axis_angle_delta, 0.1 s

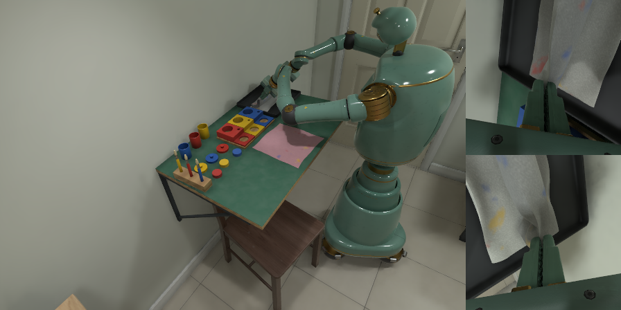R 654 -101 1036, 61 0 -79, 79 1 61, 2. L 656 94 1033, 62 0 -79, -79 0 -62, 2. Base. Camera -110 1219 1782, 52 -55 -65, -79 -61 -12

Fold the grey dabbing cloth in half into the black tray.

right position: -1.1 0.0 -1.0; rotation: -0.03 -1.00 -0.02 0.4; gripper: 0.0
left position: -1.1 0.0 -1.1; rotation: -0.09 -1.00 0.01 0.4; gripper: 0.0
base: 0.0 0.0 0.0
